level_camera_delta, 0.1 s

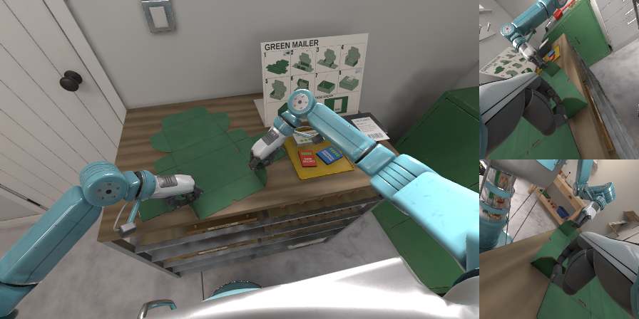R 64 493 345, -9 99 -5, -87 -10 -49, 0, tips 18 38 106, 19 51 108, 6 44 64. L -137 493 233, 10 99 6, -87 11 -48, 0, tips 18 -38 106, 19 -51 108, 7 -44 64. Base. Camera 547, 0 79 61, 100 0 0

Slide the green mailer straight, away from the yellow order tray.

R502501474499505500501t503519488i504482486m500501499 L497500483500506500500t503481488i504518486m500499499 B500500500
